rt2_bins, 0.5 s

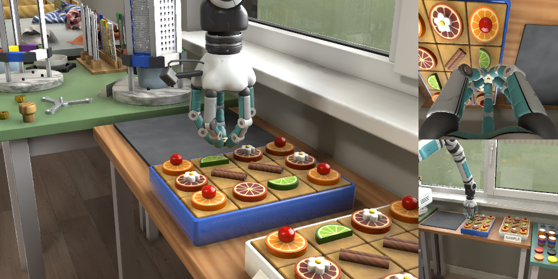R 580 -177 88, 0 0 -100, 79 62 0, 19, tips 0 -17 146, 17 -6 146, 11 14 146, -11 14 146, -16 -5 146. Base. Camera 211 -940 400, 38 85 -35, 91 -41 -1

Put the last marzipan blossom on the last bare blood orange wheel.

0 113 49 131 128 128 136 248 128 128 128 128 128 128 128 128 128 127 128 129 128 127 128 128 128 128
